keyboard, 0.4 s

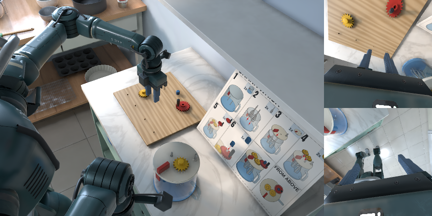R -79 603 215, 0 100 0, 25 0 -97, 110. L -33 745 747, 0 100 -1, 64 -1 -77, 36. Base. Camera 1746, 0 74 68, 100 0 0

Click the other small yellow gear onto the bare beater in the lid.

L> a28 f26 w90
